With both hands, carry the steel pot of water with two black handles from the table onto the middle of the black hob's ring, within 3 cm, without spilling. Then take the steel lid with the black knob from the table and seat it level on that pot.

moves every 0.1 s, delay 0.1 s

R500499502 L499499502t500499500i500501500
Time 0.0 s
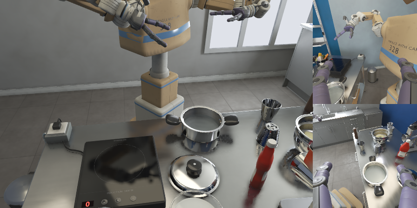C535 R507573472587550496487513402126t500426646i500574647e398534508 L577572537406507467467502594126t500575646i500426647e626579616

R499499499500501500500 L500499500499500499500t500488500i500512500
R497500495500502500500 L500500498498499498500i500512500
R494501488500504501500 L501502494497498495500t500489500i500511500
R491502481500506501500 L502504490495496492500t500493500i500511500
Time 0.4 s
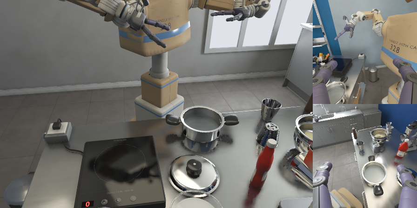C535 R506574470587550494486513402126t500426646i500574647e398534508 L577572536406508466466505594110t500564646i500437647e626578616

R488504473500509501500 L503504485493495489500t500494500i500511500
R485506466499512502500 L504506482491494487500t500495500i500511500
R484506461499513502500 L504507480491494486500t500494500i500511500
R483506459500514502500 L504508480491494485500t500493500i500511500
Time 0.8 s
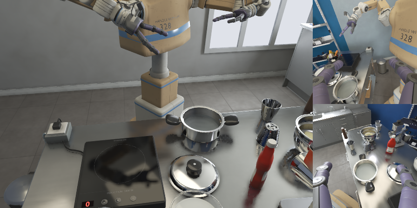C535 R501576457584552483472513405126t500426646i500574647e398534508 L579575529411518458462520590091t500556646i500449647e626575614

R484507459500514502500 L504507480490494485500t500492500i500511500
R483507459500514503500 L504507480490493485500t500492500i500511500
R483507460499514503500 L504507480490493485500t500492500i500505500
R484506460499514502500 L504507480490493485500t500492500i500505500
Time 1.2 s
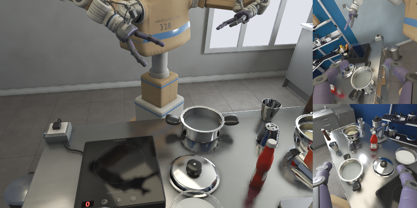C535 R494580439577554468454512412126t500426646i500574647e400534504 L581579520420530448461540583069t500547646i500462647e626572611

R484506460499514502500 L505507480491493486500t500492500i500504500
R483506459500514502500 L504508480491493486500t500491500
R484506459500514502500 L504508480490494485500t500496499i500508498
R484507459500514502500 L504508480490494485500t500487497i500523494
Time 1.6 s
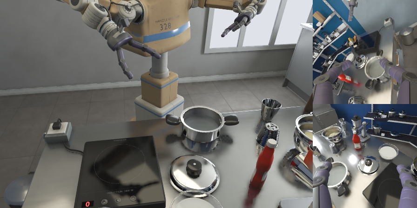C535 R487583422568556454438511422126t500426646i500574647e402534499 L583583510432537436464558573055t500537646i500466647e626572610

R484506459499514503500 L504507480490493485500t500494499i500508499
R483506459499514503500 L504508480491493485500t500500501i500494501
R484506459499514502500 L504508481491493486500i500487503
R484507459499514502500 L504508481490494486500t500504501
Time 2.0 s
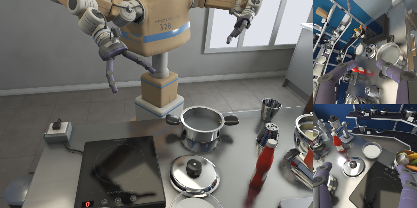C535 R479587404556559442424508435126t500426646i500574647e406535491 L585587501446540426472574561042t500532646i500473646e625572607

R484506459499514502500 L504509480490494485500e497504493
R484506459500514502500 L504509479490493485500
R484506459500514502500 L503508480490493485500
R484506458499514503500 L504508480490493485500
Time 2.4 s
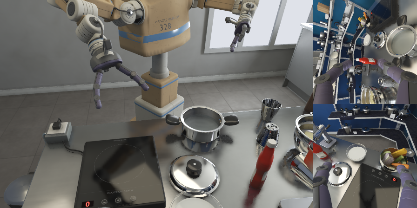C535 R472590386543560433413506451126t500426646i500574647e412538482 L587591491461538416484587547051t500534646i500467647e623574604

R484506459499514503500 L504508480490494486500
R484506459499514502500 L504509480490494486500
R484506459499514502500 L504509479490493485500
R485505460499513502500 L504508480490493485500
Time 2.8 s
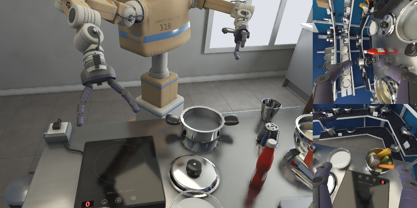C535 R465594368527562426405503469126t500426646i500574647e422541472 L588595482476533409499594534051t500534646i500467647e621579600

R487505464499512502500 L503508482491494487500
R490503470499510502500 L503507484492495488500
R493502478499508501500 L502505488494496491500
R496500486499505500500 L501502493495497494500
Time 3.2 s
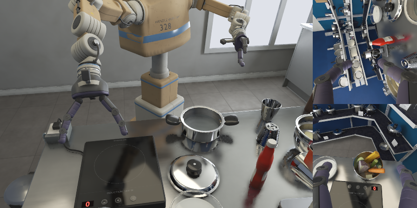C535 R458597352512562423401500485126t500426646i500574647e440543463 L590598473489524404515596522051t500534646i500467647e617585595

R498499494499503500500 L501501498497498497500
hold
hold
hold
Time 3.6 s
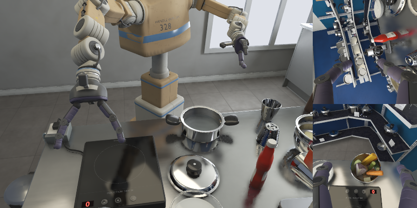C535 R458597350510562422401500488126t500426646i500574647e443545461 L591599472492522403517596520051t500534646i500467647e616586594

hold
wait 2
R500496505 L499497503
R499496506
R499496505
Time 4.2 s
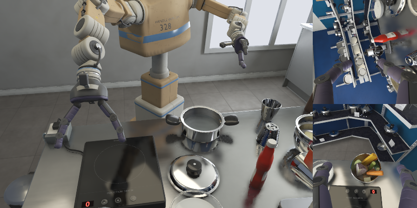C535 R458597350510561422401500488126t500426646i500574647e443544461 L590599472491522403517596520051t500534646i500467647e616586594

hold
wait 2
R500498503
R500501503 L500502502
R499506503e506507499 L500507502e496516498
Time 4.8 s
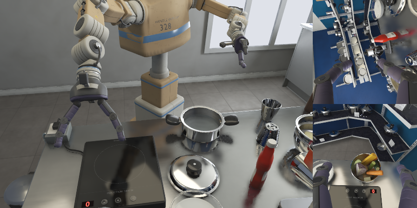C535 R458597351510562422401500488126t500426646i500574647e442544462 L590599472491522403517596520051t500534646i500467647e616586595

R499512503e508512499 L500512502e495527497
R500516503e507517499 L499517502e494533497
R500519502e506521498 L500520502e494533497
R500523502e506522498 L500524502e494534498
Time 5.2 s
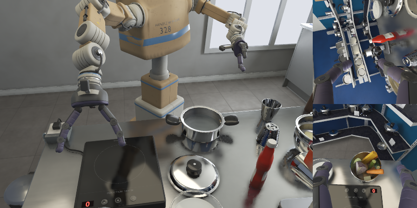C535 R458602351510562422401500488126t500426646i500574647e443547462 L590604472491522403517596520051t500534646i500467647e615595594

R499526503e506524498 L500527502e494535498
R500522503e505523498 L500522501e495531497
R500520503e504523498 L499520502e496528497
R500519503e505522498 L499520502e496527497
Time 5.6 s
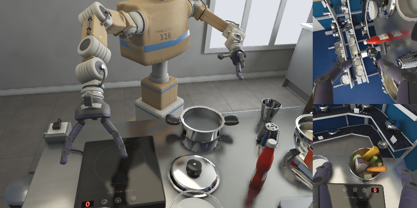C535 R458612351510562422401500488126t500426646i500574647e444556462 L591614472491522403517596520051t500534646i500467647e613609595

R499518503e505522498 L500519502e497526497
R500519503e505524498 L500521502e497527497
R500520502e504525498 L500521502e497528497
R500521502e504525497 L500522501e496528497
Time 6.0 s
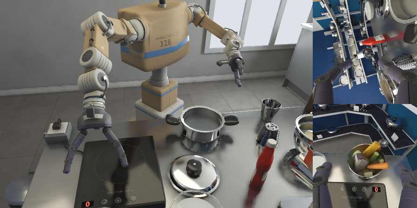C535 R458621351510562422401500488126t500426646i500574647e445564462 L590623472491522403517596520051t500534646i500467647e612620594

R499520503e504523498 L500521501e497527497
R500520503e505523498 L500520502e497527497
R500521503500500501500e505525498 L499522502e497528497
R500521502e504525497 L500522502e497528497
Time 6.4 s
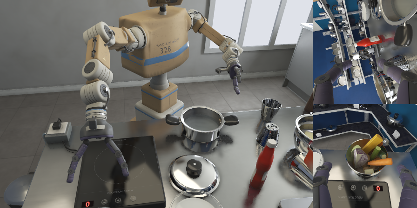C535 R458631351510562422401500488126t500426646i500574647e445572461 L590633472491522403517596520051t500534646i500467647e611632594

R499520502e504524498 L500521501e497527497
R499519502e504522498 L500519501e498525496
R500520503e504523498 L499520502e498526496
R500521503e504524498 L500522502e497528497
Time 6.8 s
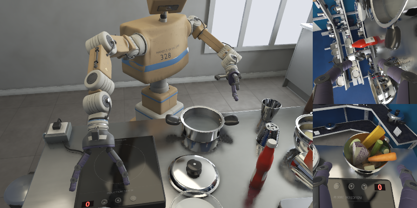C535 R457640351509562422401499488126t500426646i500574647e446581461 L590642472491522403517596520051t500534646i500467647e610643593

R500520502e504523498 L500521502e497527496
R500518502e504522498 L500520501e497526496
R500519502e504523498 L500519502e497526496
R500519502e503523498 L500519502e497527496
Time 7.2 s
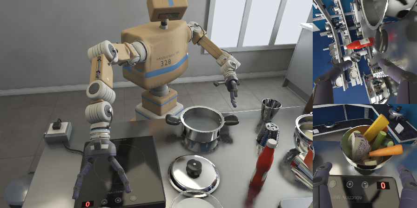C535 R458649351509562422401499488126t500426646i500574647e447589461 L590651472491522403517596520051t500534646i500467647e610654593

R500519502e504522498 L499519502e497527496
R499516503e504520498 L499517501e497526495
R500513503e504519499 L500514501e498524494
R500507502e504514499 L500508502e497518495
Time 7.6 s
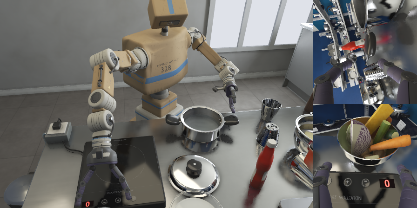C535 R458657351509562422401499488126t500426646i500574647e447597461 L590659472491522403517596520051t500534646i500467647e609666592

R500502502e504508498 Le496510496
Re503503498
R499498503500500499500
R500499502
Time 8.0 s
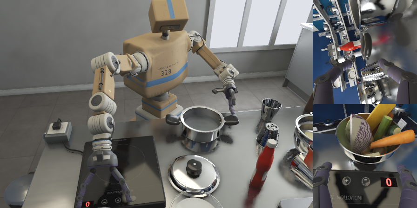C535 R458659351509562422401499488126t500426646i500574647e447599461 L590661472491522403517596520051t500534646i500467647e608671591

hold
hold
R500500501
R500502499
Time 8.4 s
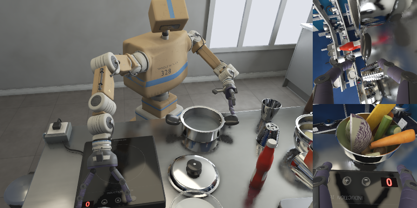C535 R458660351510562422401500488126t500426646i500574647e447600461 L590662472491522403517596520051t500534646i500467647e608671591

R500506494
R502510490
R502513488
R502515488
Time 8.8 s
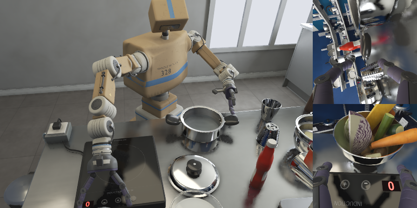C535 R458663348510562422401500488126t500426646i500574647e449604459 L590662473491522403517596520051t500534646i500467647e608671591

R501514492500500501500
R501511498501500501500
R501505507504500501500
R501502514506500501500
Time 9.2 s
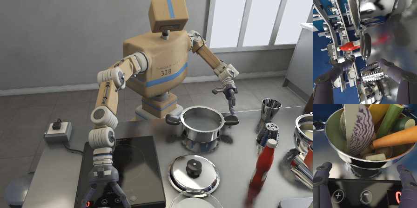C535 R458669343509563423401499488126t500426646i500574647e453613455 L590662472491522403517596520051t500534646i500467647e608671591

R502501521509500501500
R501501527511499502500
R501502531513499502500
R502502533513500502500t500498499
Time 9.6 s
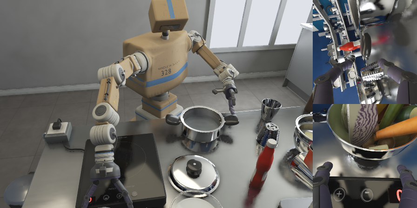C535 R459670349508571430401500488126t500427647i500574647e453608457 L590662473491522403517596520051t500534646i500467647e608671591

R502502533513500502500
R502501533512500502500 L500498501
R502501534511500502500t500498499
R503501534510499501500
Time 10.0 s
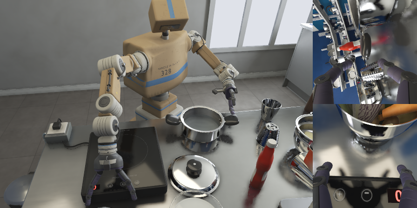C535 R460671361507582443401500488126t500426646i500574647e454600460 L590662472491522403517596520051t500534646i500467647e608671591

R502502531509499501500
R502501528508499501500
R502501524507500501500t500497499
R501501518
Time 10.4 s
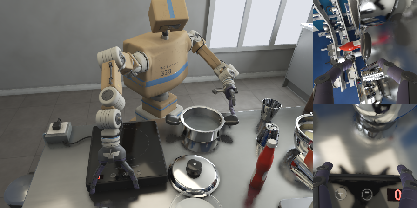C535 R462671371506588452401500487126t500426646i500574647e454593463 L590662472491522403517596520051t500534646i500467647e608671591

R500501513503500500500
hold
R499501506
hold
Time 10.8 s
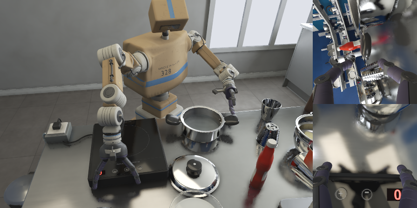C535 R462671375505590456401500487126t500425646i500574647e454592464 L590662472491522403517596520051t500534646i500467647e608671591

hold
hold
hold
hold
hold
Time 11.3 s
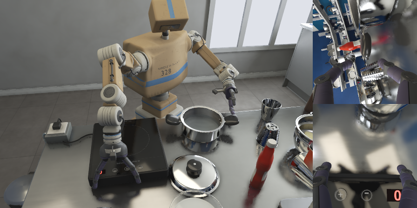C535 R462671376505590456401499487126t500424646i500574647e454592464 L590662472491522403517596520051t500534646i500467647e608671591

R499500503t500501500
R499500505
R500500507
R501500512
R502500517501501500500
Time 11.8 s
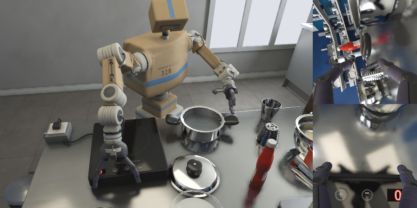C535 R463671376505590456401499487126t500426646i500575646e454591464 L590662472491522403517596520051t500534646i500467647e607671591

R503500523
R503500527502502500500i500498501
R504501529e490492508
R504501529502503500500e486495507
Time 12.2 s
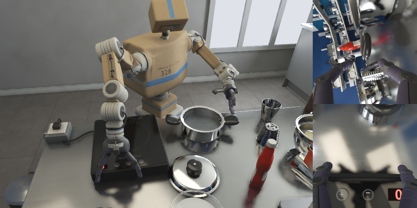C535 R464671383505590457401499487126t500426646i500576646e452587468 L590662472491522403517596520051t500534646i500467647e608671591

R503500526e486498505
R503500523502503499500i500496502e489500504
R502500518i500495502e492502501
R501500514e495502500
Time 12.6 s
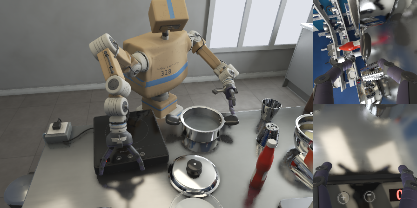C535 R466671390505591458401499486126t500425646i500577646e446585471 L590662472491522403517596520051t500534646i500467647e608671591

R500501511501504500500i500494502e498502498
hold
Ri500495502
R499500506
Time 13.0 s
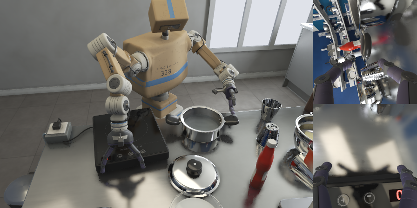C535 R466671392504591459401499486126t500425646i500574646e445585471 L590662472491522403517596520051t500534646i500467647e608671591

hold
hold
hold
R499497504
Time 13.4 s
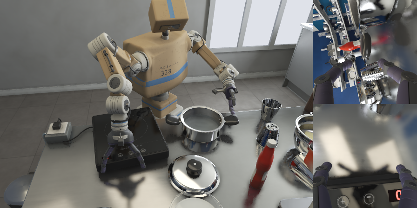C535 R466671393504591459401499487126t500425646i500572647e445584472 L590662472491522403517596520051t500534646i500467647e608671591

R499493503
R499486503501503498500i500499500
R499478504501505498500t500506500i500496499e501497503
R500471506503507497500t500513501i500491499e499497503
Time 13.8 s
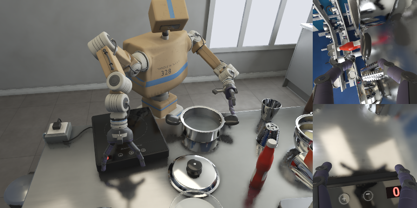C535 R466668393504592460401500489126t500425646i500570648e445584472 L590662472491522403517596520051t500534646i500467647e608671591

R502469509504509496500t500513500e500497503
R504473514506512494500t500510500i500491499
R507478519508515493500t500507499i500490499
R510486522508516493500t500505500
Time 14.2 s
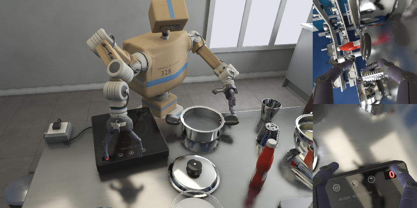C535 R467657397506594465400508504102t500440646i500559647e443582475 L590662472491522403517596520051t500534646i500467647e608671591

R512492523508516493500t500505500i500496500e500502498
R514496525509516493500t500498501i500494501e498504497
R514498525509516493500t500510501i500478499
R514498525509515493500t500502500i500499500
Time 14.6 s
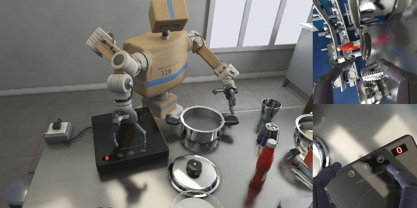C535 R473655406509596475405516528091t500443646i500551647e442581476 L590662472491522403517596520051t500534646i500467647e608671591

R514497525509515493500t500503500i500499500
R515497525509516492500t500498499i500511500
R515497525508516492500
R514498525509516492500
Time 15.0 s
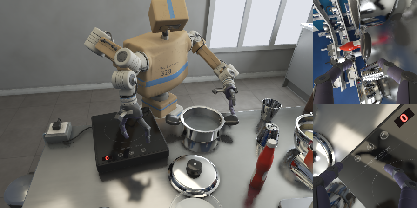C535 R479655416514598484416521550084t500447646i500549647e440581477 L590662472491522403517596520051t500534646i500467647e608671591

R514497525509516492500
R514497525509515493500
R514497525508515493500
R515498525508516492500
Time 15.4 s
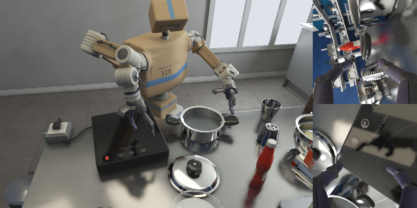C535 R485654426522597491432522570088t500447646i500551647e436583477 L590662472491522403517596520051t500534646i500467647e608671591

R514498525509516492500
R514498525509515492500
R514497525509515492500
R514497525509516493500
